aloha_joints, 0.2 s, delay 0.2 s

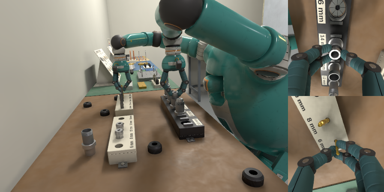R joints 117 74 -82 97 -77 88 -114, 533 -244 938, 0 0 -100, 95 -30 0, 0, tips 0 -5 144, 12 8 146, -12 2 145. L joints 135 50 -80 127 -67 81 103, 319 23 967, 0 0 -100, 100 -1 0, 15, tips 0 17 145, 12 -16 146, -12 -15 146. Torso joints 394. Base. Camera 487 778 1175, -6 -96 -27, -99 8 -7
[2.347, 0.873, -1.394, 2.210, -1.171, 1.414, 1.804, 0.12, 0.000, 0.017, 0.145, 0.012, -0.016, 0.146, -0.012, -0.015, 0.146, 2.046, 1.290, -1.437, 1.694, -1.340, 1.540, -1.986, 0.00, 0.000, -0.005, 0.144, 0.012, 0.008, 0.146, -0.012, 0.002, 0.145, 0.394, 0.000, 0.000, 0.000]

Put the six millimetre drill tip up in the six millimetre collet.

[2.352, 0.875, -1.391, 2.212, -1.169, 1.416, 1.806, 0.16, 0.000, 0.020, 0.145, 0.012, -0.019, 0.146, -0.012, -0.018, 0.146, 2.077, 1.291, -1.417, 1.675, -1.318, 1.587, -1.992, 0.00, 0.000, 0.007, 0.138, 0.012, -0.005, 0.140, -0.012, -0.005, 0.142, 0.394, 0.000, 0.000, 0.000]
